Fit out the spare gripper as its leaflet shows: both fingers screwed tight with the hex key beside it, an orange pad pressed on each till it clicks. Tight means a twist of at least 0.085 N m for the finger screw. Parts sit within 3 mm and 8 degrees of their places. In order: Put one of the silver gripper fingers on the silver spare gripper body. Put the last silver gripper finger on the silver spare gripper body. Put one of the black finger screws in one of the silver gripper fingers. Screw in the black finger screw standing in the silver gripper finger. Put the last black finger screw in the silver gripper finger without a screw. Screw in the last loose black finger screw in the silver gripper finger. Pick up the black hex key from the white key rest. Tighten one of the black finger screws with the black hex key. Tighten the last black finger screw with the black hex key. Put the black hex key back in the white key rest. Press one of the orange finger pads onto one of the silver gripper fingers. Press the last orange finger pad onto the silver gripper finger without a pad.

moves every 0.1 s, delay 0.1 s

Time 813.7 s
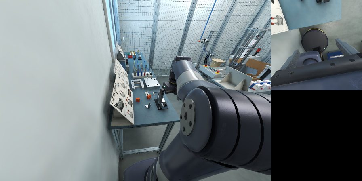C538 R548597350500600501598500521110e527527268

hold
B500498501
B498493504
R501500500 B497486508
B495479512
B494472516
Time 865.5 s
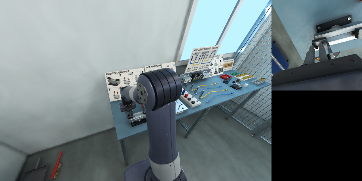C538 R483646360500600500584500555014e511534299

R501499500500441500500
R501499500500440500500
R500499499499440500500
R501500499499440500500
R501500500500441500500
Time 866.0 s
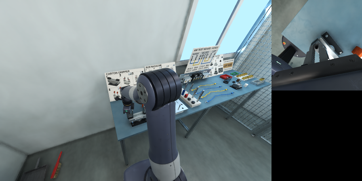C538 R483646360500600500487500599014e511535300

R501500500500441501500
R500499499500440501500
R501499499500440500500
R501499499500444500500
R501500500500464500500
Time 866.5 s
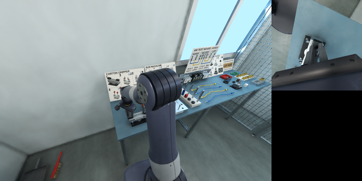C538 R483646360500600500406500535014e511535299

hold
hold
hold
R500499499500525500485
R500499499500550500500
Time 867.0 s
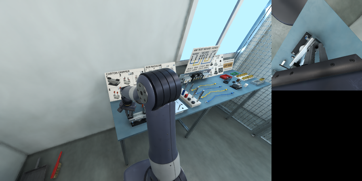C538 R483646360500600500407500537013e511535300

R501500500500559500500
R500500500501560500500
R500500500501560500500
R500500500500559500500
R500500500500560500500
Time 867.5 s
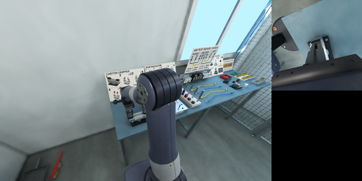C538 R483646360500600500493500600008e511535300

R500500500500560500500
R500500500500560500500
R500500501500559500500
R500500501501560500500
R500500501501561500500
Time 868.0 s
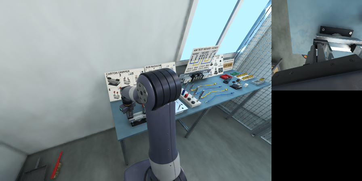C538 R483646360500600500586500550008e511535300

R500500501501560500500
R500500501501560500500
R500500501501560500500
R501500501501560500500
R501500501501560500500
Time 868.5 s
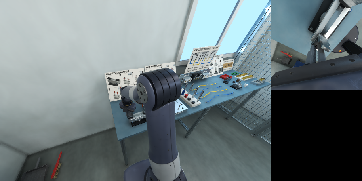C538 R483646360500600500583500445007e511535300

R501500501501561500500
R501500501501560500500
R501500500501560500500
R501500500500559500500
R501500500500560500500
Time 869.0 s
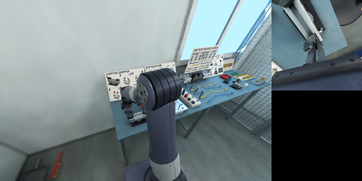C538 R483646360500600500486500401007e511535300

R501500500500561499500
R501500500500556499500
R501500500501534500500
R501500500501509500514
R501500500500478500507
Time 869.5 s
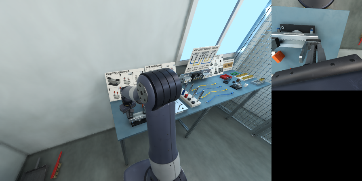C538 R483646360500600500423500436011e511535300

R500500500500453500500
R500499500500442500500
R501499499500440500500
R501499500500440500500
R501500500499440500500
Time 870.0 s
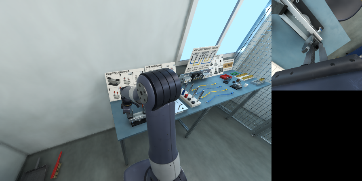C538 R483646360500600501523500403014e511535300

R501500500499440501500
R501500499500439501500
R501499499500439500500
R500499500500440500500
R500500500500440500500
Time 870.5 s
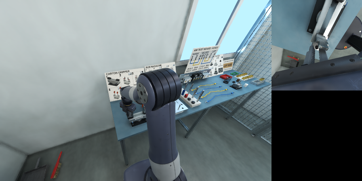C538 R483646360500600500595500468014e511535300

R501500499500440500500
R501499499499440500500
R501499500499440500500
R501500500500440501500
R501500499500440501500
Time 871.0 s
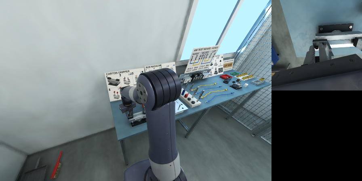C538 R483646360500600500570500571014e511535300

R501499499500440500500
R500499500500441500500
R500499500500440500500
R501500500500440500500
R501500499500440500500
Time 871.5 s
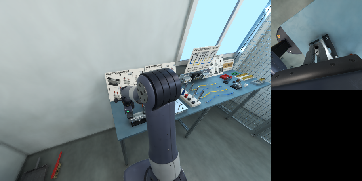C538 R483646360500600500467500594014e511535300

R501500499500440500500
R501499500500440500500
R501499500500444500500
R501499500500465500500
R500500499500491500485
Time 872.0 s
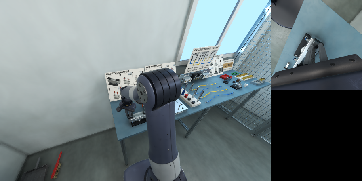C538 R483646360500600500403500526014e511535300

R500500499500523500500
R501500499500547500500
R500500500500558500500
R500500500500560500500
R500500500501560500500
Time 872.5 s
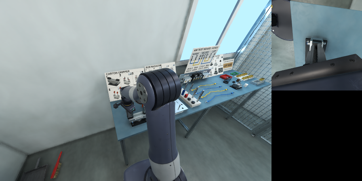C538 R483646360500600500449500586008e511535300

R500500500501561500500
R500500500500560500500
R500500500500560500500
R500500500501560500500
R500500501501559500500
